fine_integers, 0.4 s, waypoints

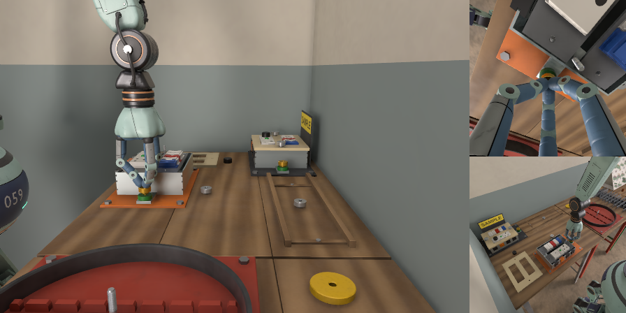R 338 -22 51, 0 0 -100, 100 -1 0, 0, tips 0 -7 146, 8 5 146, -6 5 146. Base. Camera 464 -718 271, 8 97 -24, 100 -8 0
33761,-2156,5082,-22275,-22145,-55,10,0,-709,14590,805,464,14590,-591,504,14594,0,0,0

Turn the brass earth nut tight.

33802,-2197,4423,-29926,-9280,54,337,0,-1149,14901,633,463,14598,-987,63,14902,-1,-4,0
